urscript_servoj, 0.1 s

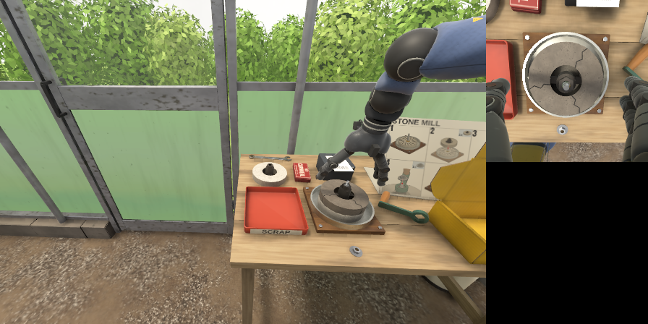R joints 134 46 -123 120 -73 17 -112, 690 -272 952, 17 0 -99, 4 -100 1, 152, tips 0 -92 176, 15 90 178, -15 90 178. Torso joints 495. Base. Head 7 32. Camera 144 5 1331, 84 10 -54, 12 -99 0
servoj([2.3462, 0.7976, -2.1426, 2.1018, -1.2690, 0.2930, -1.9518])
rq_move(0)
set_thumb([0.000, -0.092, 0.176])
set_index([0.015, 0.090, 0.178])
set_middle([-0.015, 0.090, 0.178])
set_torso([0.495])
set_base([0.000, 0.000, 0.0000])
set_head([0.1197, 0.5659])

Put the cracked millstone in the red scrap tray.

servoj([2.3346, 0.8008, -2.1440, 2.1087, -1.2634, 0.2778, -1.9467])
set_index([0.015, 0.091, 0.178])
set_middle([-0.015, 0.091, 0.178])
set_base([0.000, 0.000, 0.0002])
